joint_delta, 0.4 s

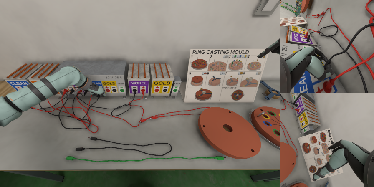R joints 112 111 -73 111 122 -87 28, 471 -410 343, 11 -27 -96, 93 36 0, 61, tips 13 -11 103, 13 89 104, 5 37 63. L joints 67 60 -52 84 109 -72 -42, 609 239 45, 31 22 -92, -7 97 21, 2, tips 14 -29 91, 15 -48 93, 6 -38 52. Torso joints 187. Base. Head 0 34. Camera 185 -1 507, 70 0 -72, 0 -100 0

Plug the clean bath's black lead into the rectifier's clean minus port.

R500500500500500500500499t500500500i500500500m500500501 L506484509462538475437498t501491496i502509495m500501501 B500500500
